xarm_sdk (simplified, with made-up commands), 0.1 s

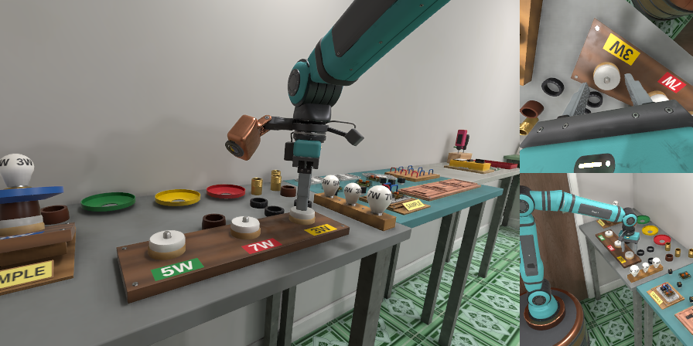R 621 -103 820, 0 1 -100, -73 69 1, 64. Camera 226 237 978, 84 -50 -21, -50 -87 5
arm.set_servo_cartesian([621.1, -103.5, 820.0, 179.7, 0.2, -133.3])
arm.set_gripper_position(496)

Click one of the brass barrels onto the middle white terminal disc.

arm.set_servo_cartesian([649.7, -115.5, 857.1, 179.7, 0.2, -118.8])
